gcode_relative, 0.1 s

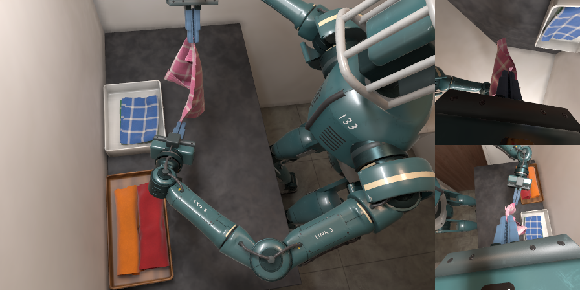R 445 -191 439, 5 58 -82, 99 7 11, 3. L 495 -75 211, -30 -88 -37, 95 -32 -1, 2. Camera 511 372 1063, -12 -40 -91, -99 15 6

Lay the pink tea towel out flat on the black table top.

T1 G91 G1 X-0.2 Y-1.6 Z-1.5 A0.2 B0.5 C-0.6 S0.0
T2 G91 G1 X-0.4 Y5.1 Z4.2 A0.6 B-0.1 C0.4 S0.0
